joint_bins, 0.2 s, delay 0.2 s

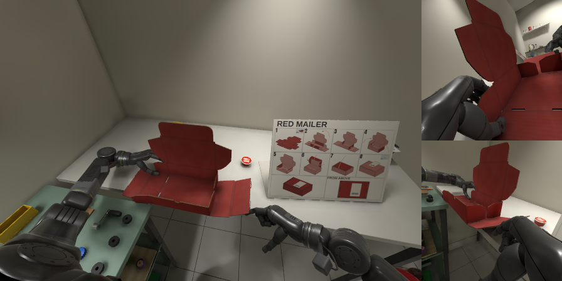R joints 28 47 -53 120 77 -35 2, 327 -14 860, -20 58 -79, 65 68 33, 66, tips 15 -11 123, 15 96 126, 6 44 74, -10 40 66, -21 39 59. L joints 18 47 4 55 123 -90 -77, 426 418 845, 12 -70 -70, -57 53 -63, 45, tips 23 -26 123, 21 -85 126, 4 -86 125, -12 -86 122, -28 -89 109. Torso joints 290. Base. Head 22 38. Camera 90 33 1391, 71 30 -64, 38 -93 -2

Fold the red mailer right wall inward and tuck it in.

144 120 126 130 125 113 130 166 128 128 128 128 126 129 128 128 128 128 128 128 128 128 128 128 128 128 128 128 128 128 166 128 128 128 128 128 128 128 128 128 128 128 128 128 128 128 128 128 128 128 128 128
